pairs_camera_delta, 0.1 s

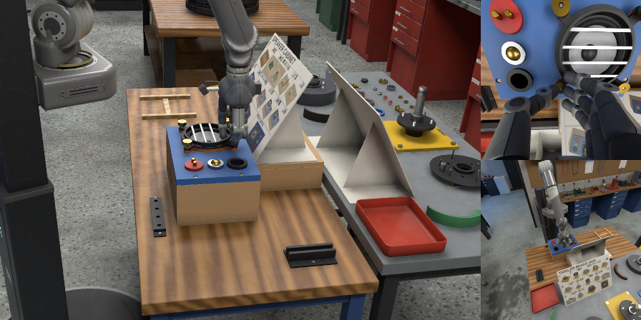R -16 -73 1631, -5 86 51, -15 -51 85, 7, tips 0 -16 175, 30 14 178, 0 14 177, -30 14 178. Base. Camera 1694, 5 -88 -47

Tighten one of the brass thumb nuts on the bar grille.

position x=-1 y=+4 z=+3 rotation rx=-1.4 ry=+26.0 rz=+13.8 grip=+1 thumb thumb_x=+0 thumb_y=-1 thumb_z=+0 index index_x=+0 index_y=+0 index_z=+0 middle middle_x=+0 middle_y=+0 middle_z=+1 ring ring_x=+0 ring_y=+0 ring_z=+0 | base forward=+0 left=+0 turn_left=+0.0
